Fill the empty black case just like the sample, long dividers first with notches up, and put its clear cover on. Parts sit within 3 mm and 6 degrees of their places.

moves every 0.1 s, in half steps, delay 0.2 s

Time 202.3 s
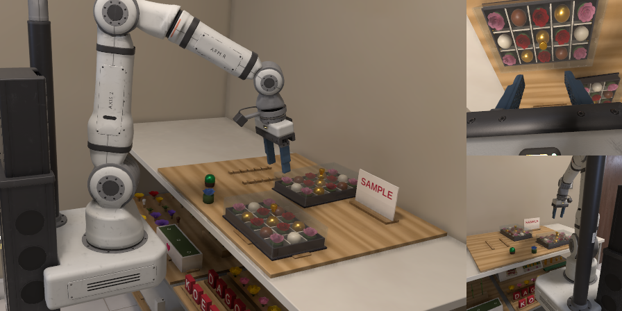C518 R531606559520597510454500589060e433515548

done
